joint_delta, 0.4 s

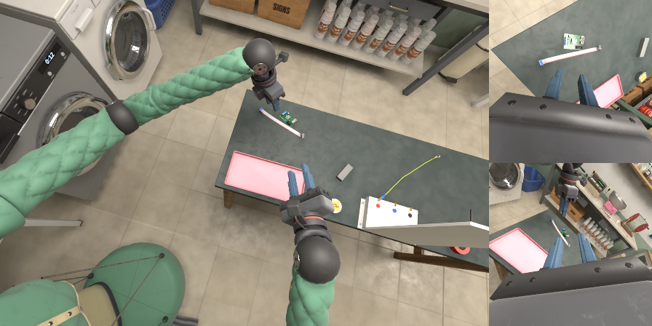R joints 54 25 -42 109 -117 56 -49, 822 75 263, 45 82 -35, 70 -8 71, 30. L joints 53 34 -27 87 58 -101 32, 931 331 128, 27 -24 -93, 5 -96 27, 31. Torso joints 610. Camera 594 30 821, 21 22 -95, 87 -48 8

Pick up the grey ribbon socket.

R503483488472499484472500 L618391419281484423470500
